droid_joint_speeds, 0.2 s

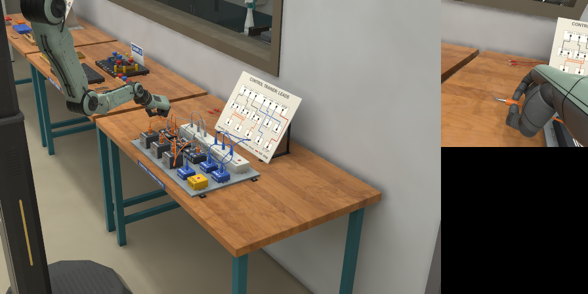R joints -32 14 71 -17 -38 60, 639 348 66, 16 43 -89, 98 -18 9, 2, tips 22 40 129, 25 67 131, 8 55 76, -14 51 67. Torso joints 735. Base. Camera -390 -1844 1078, 48 76 -44, 85 -53 1

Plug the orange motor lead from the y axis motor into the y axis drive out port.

[0.01, -0.07, 0.64, 0.18, -0.55, -0.24, 1.00, 0.000, 0.010, -0.005, 0.000, -0.008, -0.002, 0.000, 0.000, 0.000, 0.000, 0.000, 0.000, 0.000, 0.000, 0.000, 0.00]
